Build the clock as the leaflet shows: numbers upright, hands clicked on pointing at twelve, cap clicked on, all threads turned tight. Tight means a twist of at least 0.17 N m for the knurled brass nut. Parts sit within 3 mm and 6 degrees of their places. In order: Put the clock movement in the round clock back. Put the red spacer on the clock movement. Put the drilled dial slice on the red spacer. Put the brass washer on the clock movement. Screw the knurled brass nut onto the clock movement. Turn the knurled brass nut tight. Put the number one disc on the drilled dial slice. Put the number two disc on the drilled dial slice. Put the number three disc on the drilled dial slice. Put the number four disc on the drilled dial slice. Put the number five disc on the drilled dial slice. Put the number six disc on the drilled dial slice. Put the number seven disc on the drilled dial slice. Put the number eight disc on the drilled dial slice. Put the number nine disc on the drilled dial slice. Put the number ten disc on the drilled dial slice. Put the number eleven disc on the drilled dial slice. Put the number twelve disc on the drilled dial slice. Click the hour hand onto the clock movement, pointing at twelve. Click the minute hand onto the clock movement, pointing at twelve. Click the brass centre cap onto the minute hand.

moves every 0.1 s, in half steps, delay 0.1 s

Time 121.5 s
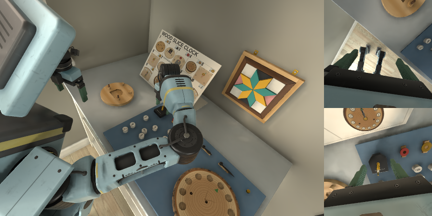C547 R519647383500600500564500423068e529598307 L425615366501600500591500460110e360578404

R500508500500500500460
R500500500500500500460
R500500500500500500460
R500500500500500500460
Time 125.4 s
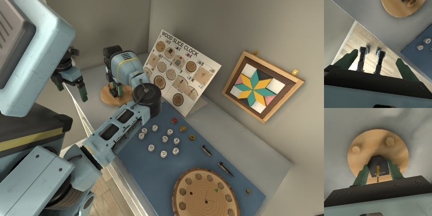C547 R458648410500600501564500423053e500596345 L425615366501600500591500460110e360578404

R501508502
R500504500500502500500
hold
hold
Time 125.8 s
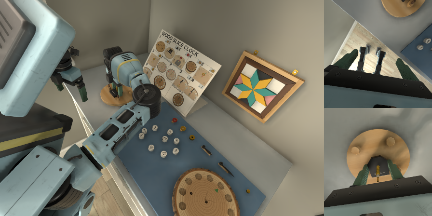C547 R458650410500600501564500423053e500596345 L425615366501600500591500460110e360578404

R500502500500500500511
hold
hold
hold
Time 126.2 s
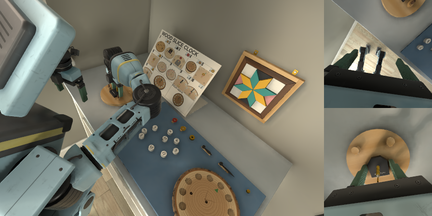C547 R458650410500600500564500423064e500596345 L425615366501600500591500460110e360578404

R500496500
R500476500
R500452500
R500426500
R507412495498500501474e491450493 Le502500499
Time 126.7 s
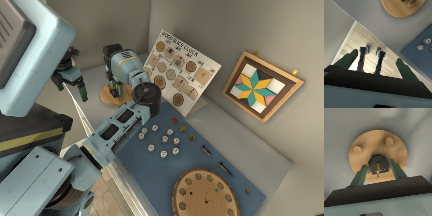C547 R458645410500600501564500423064e500594345 L425615366501600500591500460110e360578404

R539428478
R576458459
R602484447
R611498443
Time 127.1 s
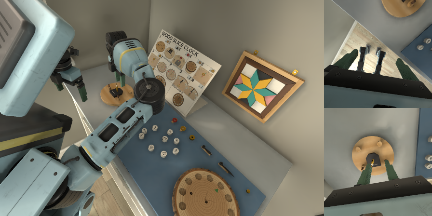C547 R466630406500600500564500423038e504587340 L425615366501600500591499460110e360578404

R610504441
R612504441e561510420
R613504443e552506419
R613502443
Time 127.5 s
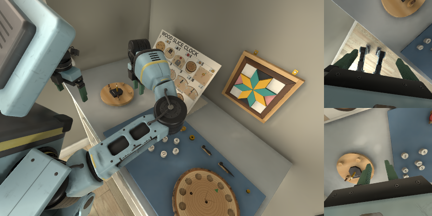C547 R490630393500600500564500423038e519589323 L425615366501600500591499460110e360578404

R610504441
R610504441
R610508441
R603516446
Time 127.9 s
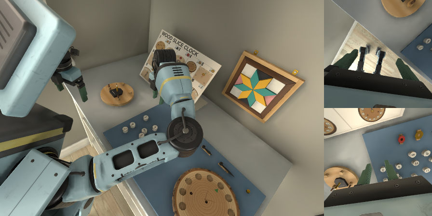C547 R515631381500600500564500423038e528592306 L425615366501600500591499460110e360578404

R582536457e516518453
R557554471e511518463
R533558485
R514552492
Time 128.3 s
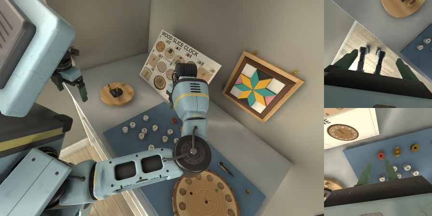C547 R533638371500600500564500423038e532596296 L425615366501600500591500460110e360578404

R504528499
R500510500
R500500500
hold
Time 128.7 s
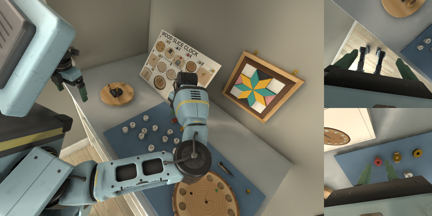C547 R535645370500600500564500423038e532599294 L425615366501600500591500460110e360578404

hold
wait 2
R499510498
R499520498
R499526498
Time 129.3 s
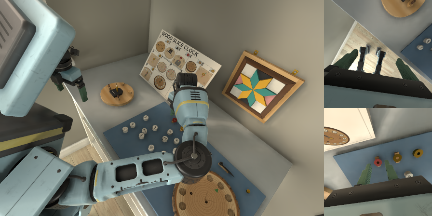C547 R535646370500600499564500423038e532599294 L425615366501600500591500460110e360578404

R500524500
R500514500
R500506500500500500462
hold
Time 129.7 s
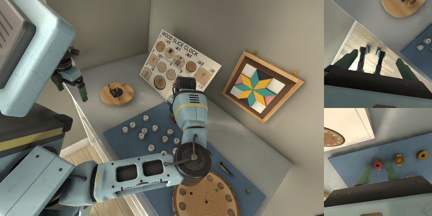C547 R535650370500600499564500423038e533601293 L425615366501600500591500460110e360578404

R500500500
hold
R500496500
R500482500
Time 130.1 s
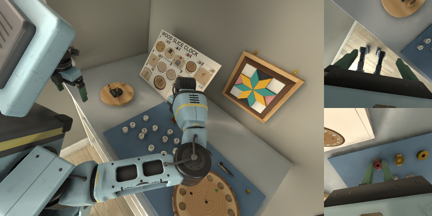C547 R535650370500600499564500423023e533601293 L425615366501600500591500460110e360578404

R498462501
R486434508
R470414516
R440430532e485462538
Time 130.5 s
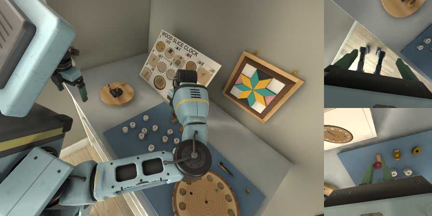C547 R533640371500600500564500423023e532599294 L425615366501600500591500460110e360578404

R413456545
R397480554
R395494556
R394500557
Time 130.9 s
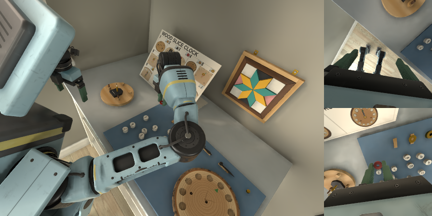C547 R514631381500600499564499423023e528592305 L425615366501600500592500460110e360578404

R391500556e463484570
R391502556e457480571
R394500557e451486573
R394500557
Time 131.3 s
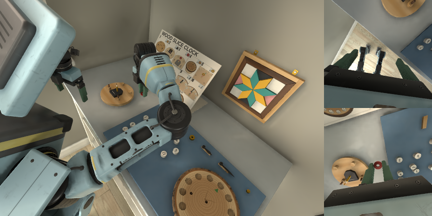C547 R490632393500600499564499423023e520589321 L425615366501600500591500460110e360578404

R393500555
R395500555500498500500
R402500552
R424504541
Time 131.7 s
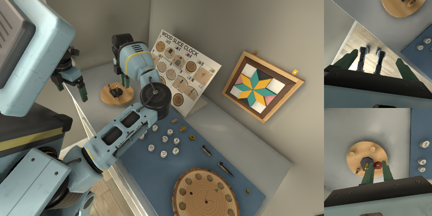C547 R467631405500600499564499423023e507588337 L425615366500600500591500460110e360578404

R448508527
R475506512
hold
hold
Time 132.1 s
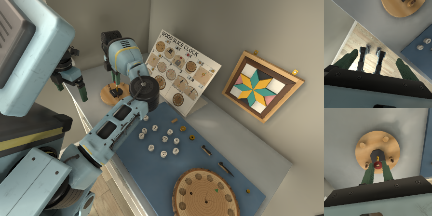C547 R457633410500600499564499423023e497588345 L425615366501600500591500460110e360578404

R500500500
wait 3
R501502502
R501508502
R501520502
